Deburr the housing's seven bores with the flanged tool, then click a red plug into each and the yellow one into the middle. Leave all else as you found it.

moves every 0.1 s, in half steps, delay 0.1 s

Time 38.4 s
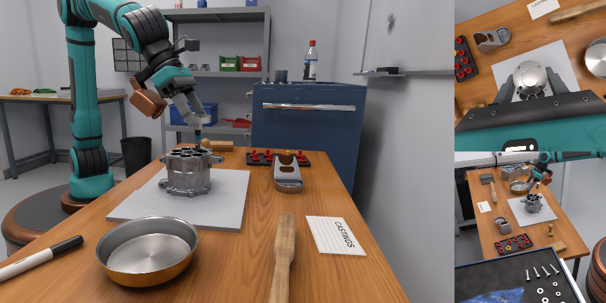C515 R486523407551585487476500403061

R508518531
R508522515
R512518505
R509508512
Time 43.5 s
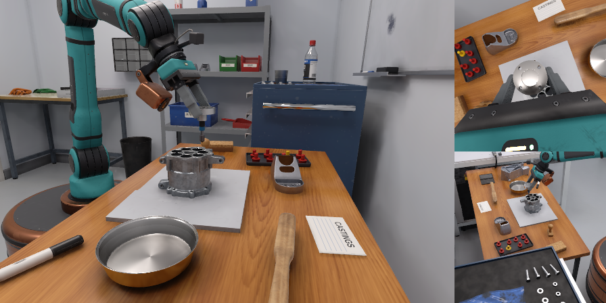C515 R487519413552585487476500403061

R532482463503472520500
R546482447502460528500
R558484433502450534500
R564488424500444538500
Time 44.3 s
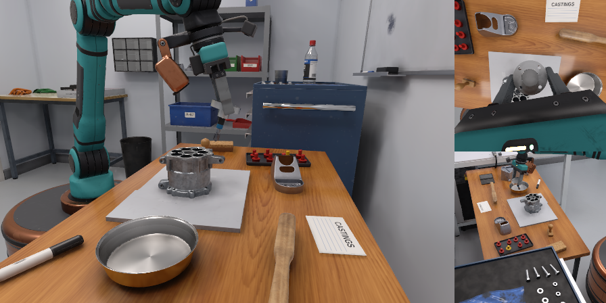C515 R502515395524597505521500402061

R578506400483438535500
R584514394481436531500
R587522390478436529500
R587524391478438524500
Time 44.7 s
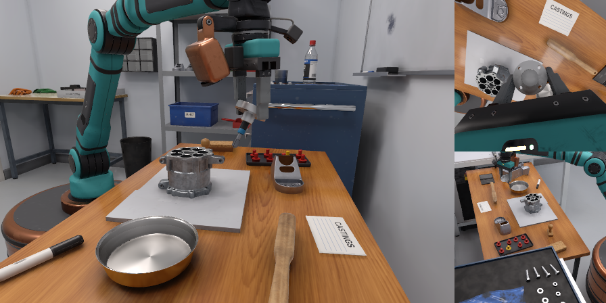C515 R514516379503600502553500415061

R581524396479444521500
R575524406478448518500
R570526414478452515500
R565530421477454513500
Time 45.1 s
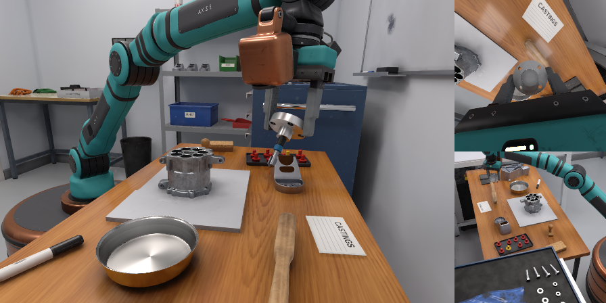C515 R528520362491599490577500437061

R562540424475454513500
R560560423467452516500
R556578427462450514500
R546588437459454512500
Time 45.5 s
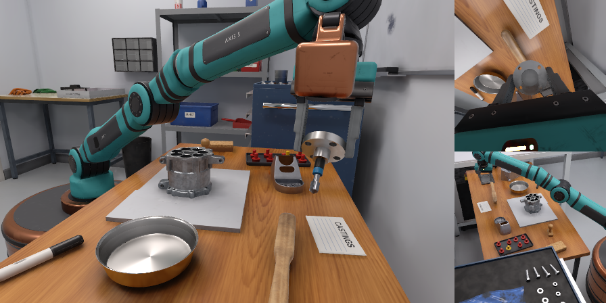C515 R539527349489596474591500459061

R537586452460458508500
R532594461462462505500
R531604466464464505500
R525602473470470502500
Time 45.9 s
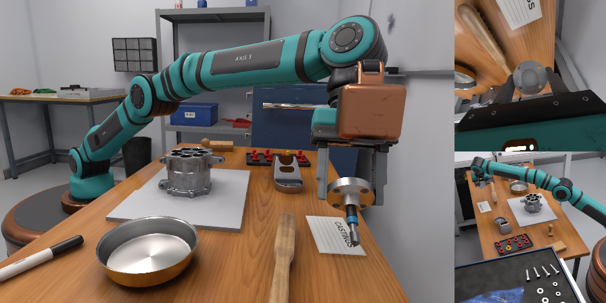C515 R546541339491588453598500481061

R518590481478478501500
R509568491486486499500
R504550498
R500532502
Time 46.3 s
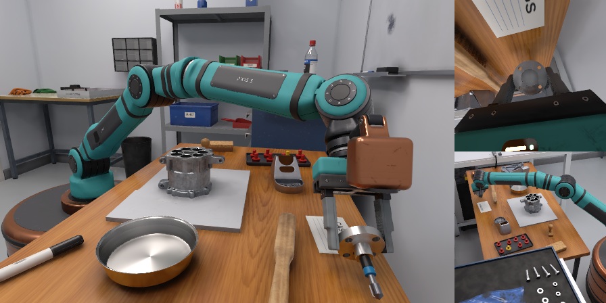C515 R549557335496580440600501495061

R500516502
R498506504
hold
hold
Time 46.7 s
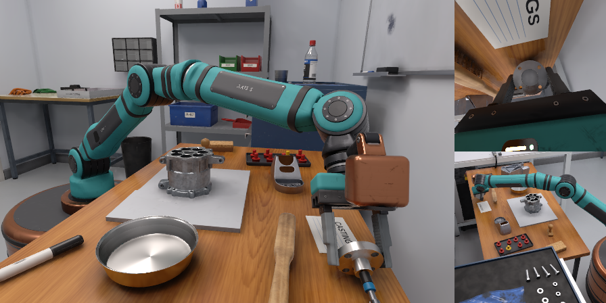C515 R550562334498579439600500496061

R498496502
hold
hold
R498496502500500500520
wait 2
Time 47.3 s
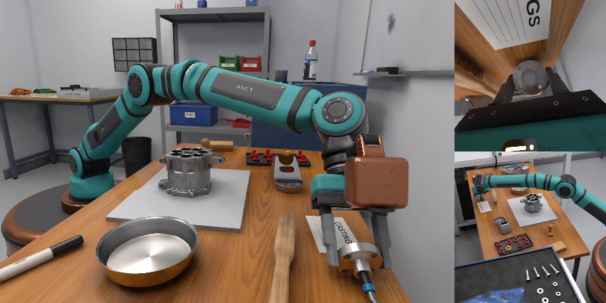C515 R549562335498579439600500496067

hold
R500494502
R500488508
R499476516
R497456528
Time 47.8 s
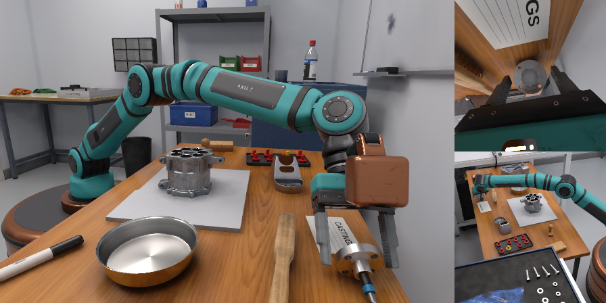C515 R550562335498579439600500496081

R495438540500496498497
R492428562500492498500
R487432584500484500495
R480448612500476500500
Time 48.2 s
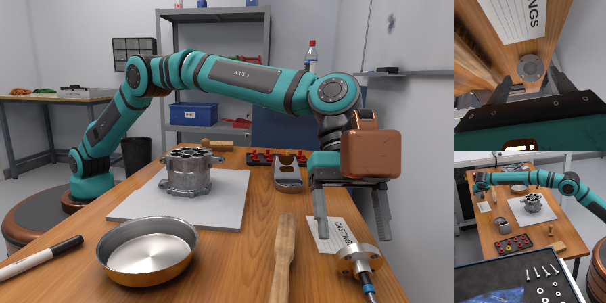C515 R549553342500579439600500499074

R474466636500470500494
R471482653502466500500
R467492664502462500495
R465498667502462500500
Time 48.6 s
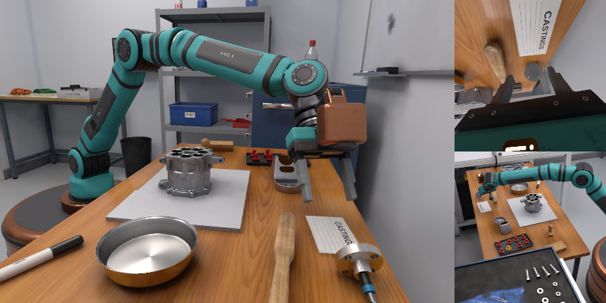C515 R546548363509579440599500515063

R466500669502460500494
R466500671502460500500
R467500670504460501494
R467500671504460501500
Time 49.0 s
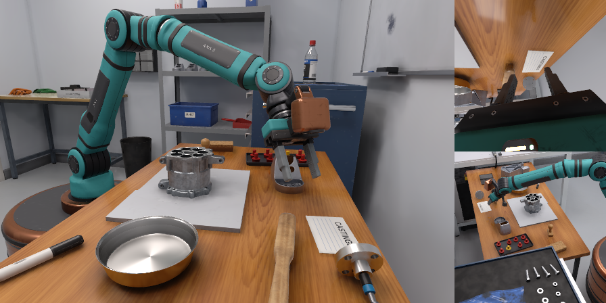C515 R541548386520579443594500534057

R465500670504462502495
R465500672502460501500
R465500670503460499494
R465500672503460499500
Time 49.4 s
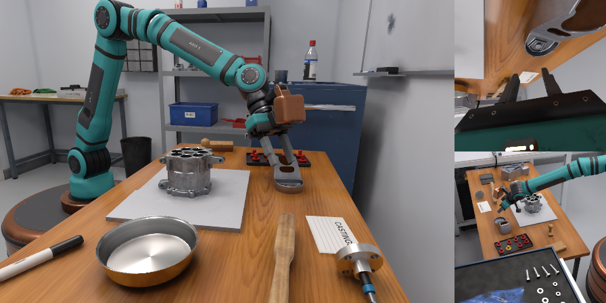C515 R536549413531580449585501553046

R465500671503460500495
R466500672503460502500
R466500671503462503495
R467502664503462503500
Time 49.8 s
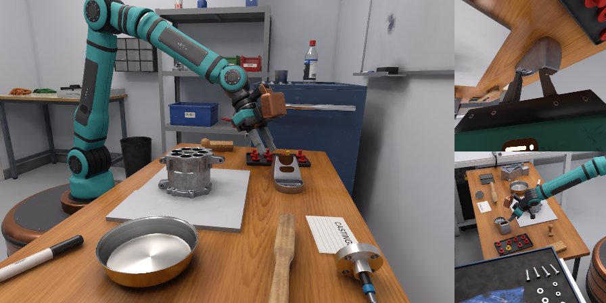C515 R530549443543580459569500572030

R468506653503466500500
R475510627503470500500
R481512599503476500500
R488514561
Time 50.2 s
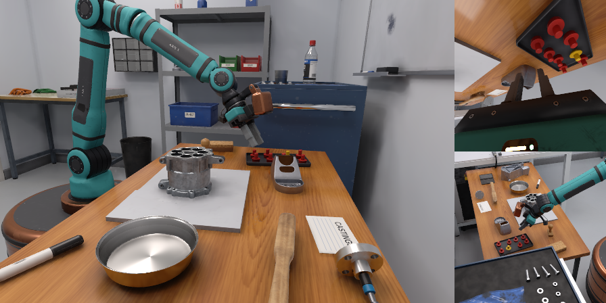C515 R525551466549581468555500584030

R494512535501492502497
hold
hold
hold
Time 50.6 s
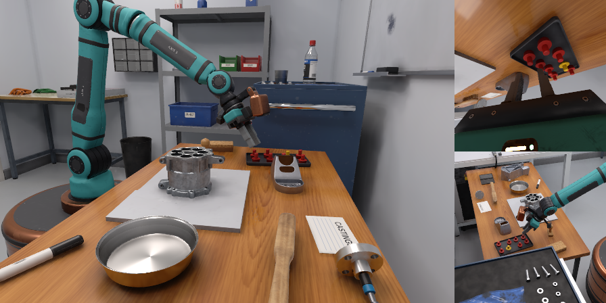C515 R524553472550581470551501586030

hold
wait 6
R500498500
hold
hold
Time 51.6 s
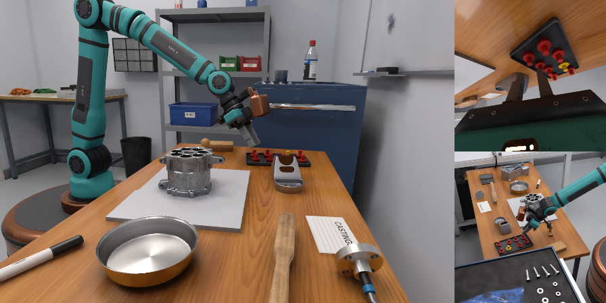C515 R524553472550581471550500586027

hold
R498500501
R500508500
R503518501
R506532499
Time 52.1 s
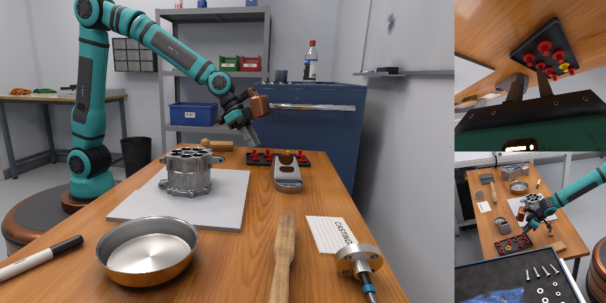C515 R524554472550581471550500586027

R509540499
R506538499
R504528500500500500473
hold
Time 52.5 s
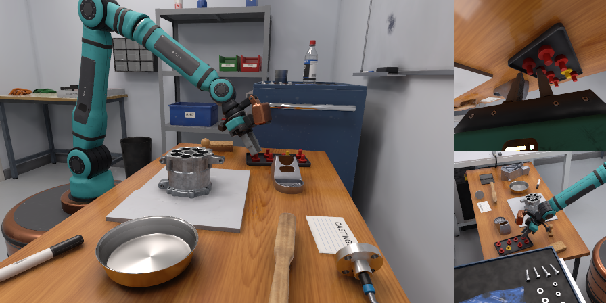C515 R526559472550582471550500586027

R500504500
hold
R498500501
R497490499
R496474498
R489448485
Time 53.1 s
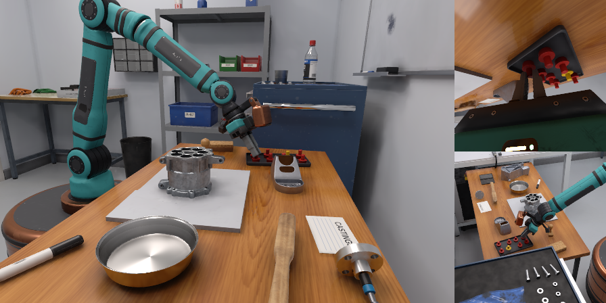C515 R526561472550581471550500586011

R481422472499502498500
R469400451
R458388432500504500500
R447382418500506500500
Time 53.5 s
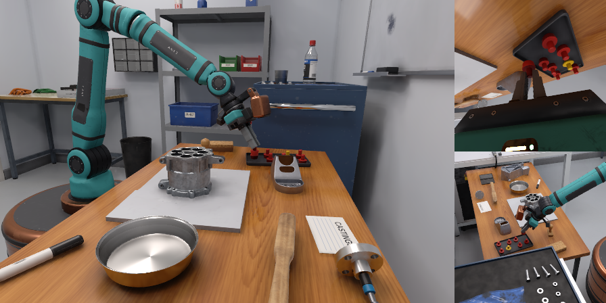C515 R524551468550581470551500586011

R439390406500508500500
R433404393500508500500
R428426385500508500500
R422452374500508500500
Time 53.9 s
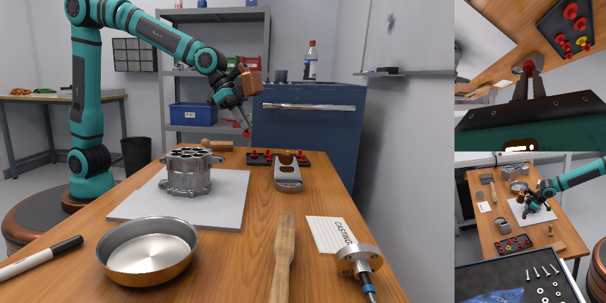C515 R515534454549581469554500584011

R418474370498508501500
R414488363498510501500
R413496361497510499500
R415500364497510500500
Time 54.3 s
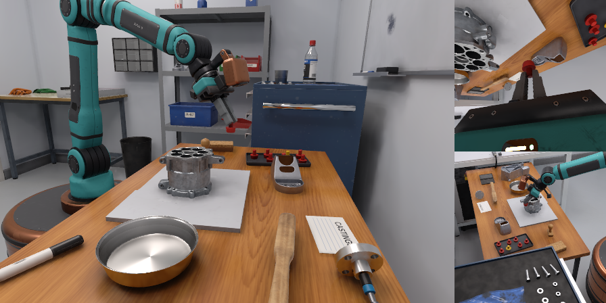C515 R502528433548582467557499582011

R419504371497508500500
R432508391498508501500
R445510414
R463508445
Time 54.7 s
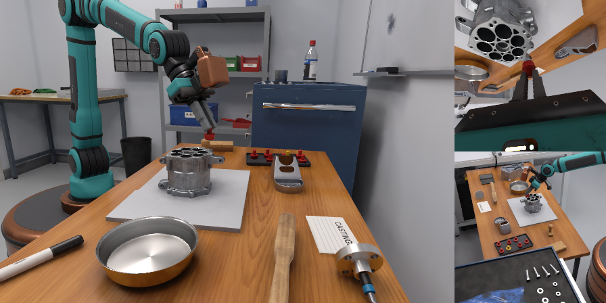C515 R490529412547581465561499579011

R478506469
R490504487500502500500
hold
hold
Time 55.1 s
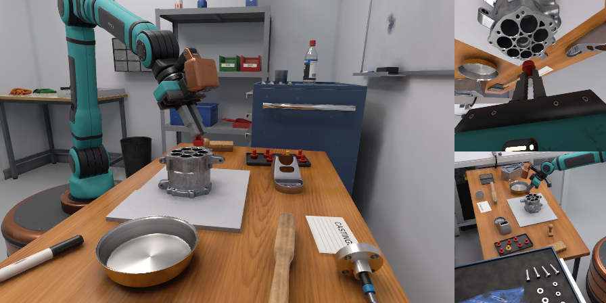C515 R485530405546581464562500578011

hold
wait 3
R497506503
R498514504
R498522504
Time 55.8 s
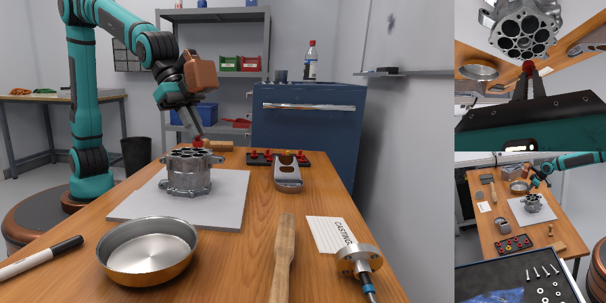C515 R485531405545581464562500578011

R498524504
R497524503
R498522501
R498522501
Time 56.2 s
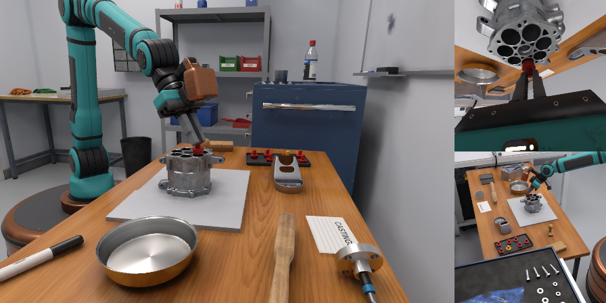C515 R485535405545581464562500578011

R498524501
R498522501
R498520501
R498522501
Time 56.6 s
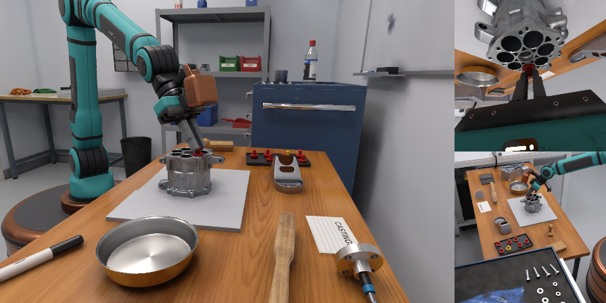C515 R485538405546581464562500578011

R500524503
R498524501
R498522501
R498512501
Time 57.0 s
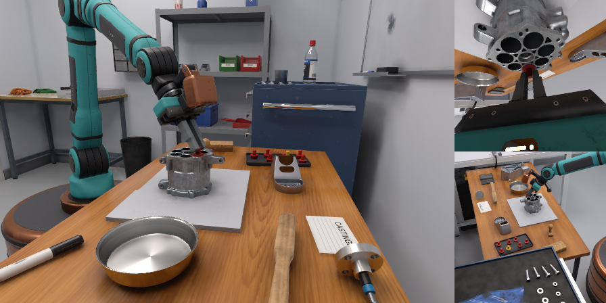C515 R485539405547580463563500578011

R498502501
R498498501
hold
hold
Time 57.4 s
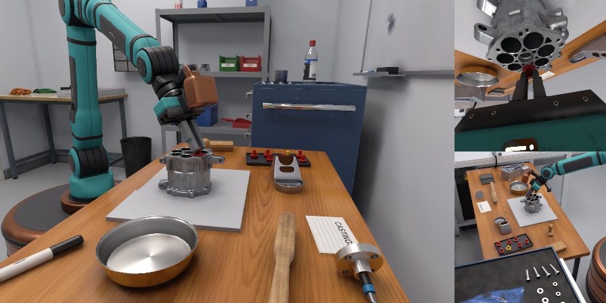C515 R485539405546581464562500578011

hold
R497496503
hold
hold
hold
R498496501
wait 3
R498496501500500500510
R498496501500500500507
hold
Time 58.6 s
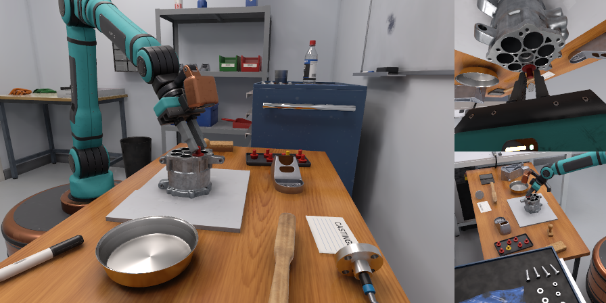C515 R485539405546581464562500578020

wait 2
R498490504
R498482504
R499466506
R505454509
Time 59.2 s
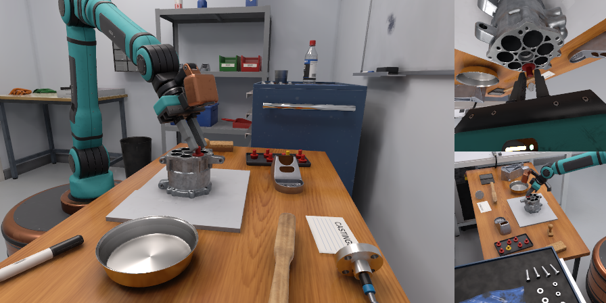C515 R485538405545581464562500578018

R517446525499496498500
R534448545499492498503
R554460574500488500500
R573474600500486500500
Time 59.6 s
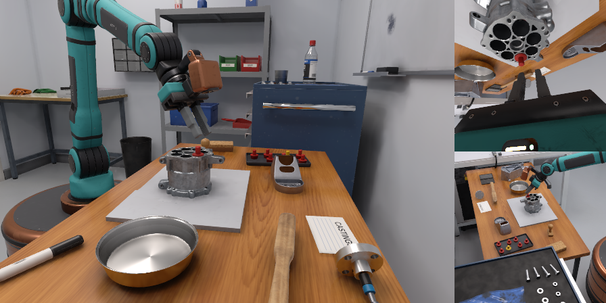C515 R488530409547581465561500580021

R588484621500484500500
R599490633499480498504
R601494639499480498500
R604498640499478498500
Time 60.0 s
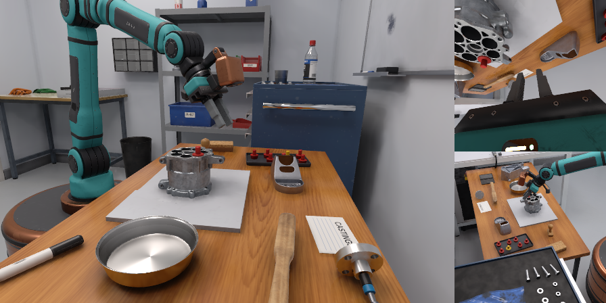C515 R502528428549581469553500585025

R602506639499480498500
R600516637502480499500
R594538629502480499500
R587560619502482499503
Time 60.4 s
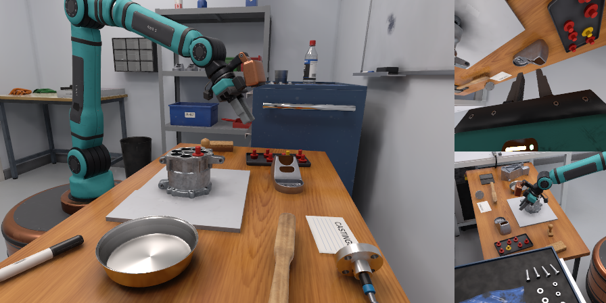C515 R517529447552581473545501589025

R578584609501484497500
R569596596501486497500
R557594578501488497500
R543582558500490500500
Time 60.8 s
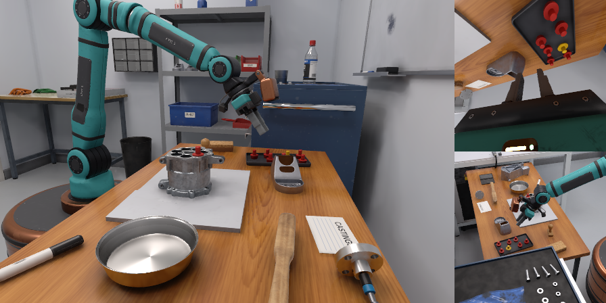C515 R531542466555581478536500593028

R525558538
R512534521
R504516511
hold
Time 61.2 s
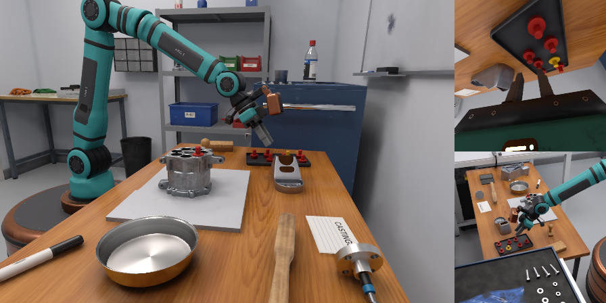C515 R536551472555581480533501594028

hold
hold
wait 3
R502508499
R504520499
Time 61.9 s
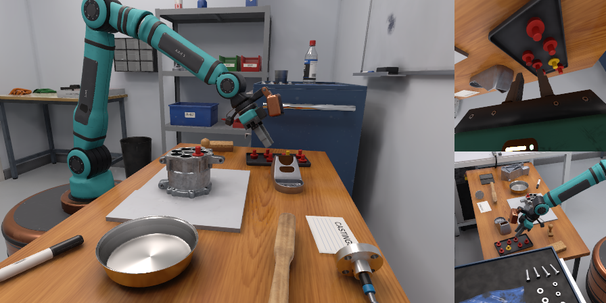C515 R536553472556581480533500594028

R508536497
R509544497
R508538497
R506528500500500500472
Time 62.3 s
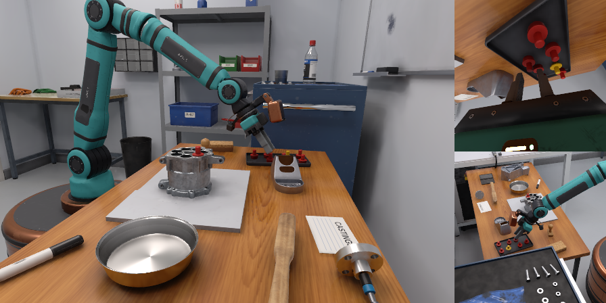C515 R537557472556581480533500594028

R503514501
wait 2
R498500501
R498488501
R497470497
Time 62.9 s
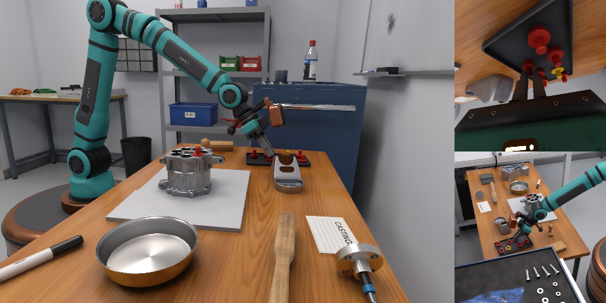C515 R538561472556581480533501594011

R490434491
R481400481
R470370468499498498500
R460354457
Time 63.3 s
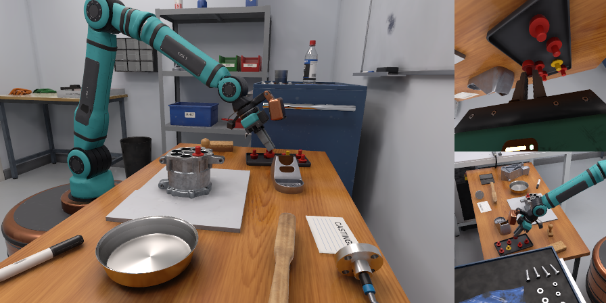C515 R537553470556581480533500594011

R448354442500498500500
R436370429
R422400412500498500500
R409430398
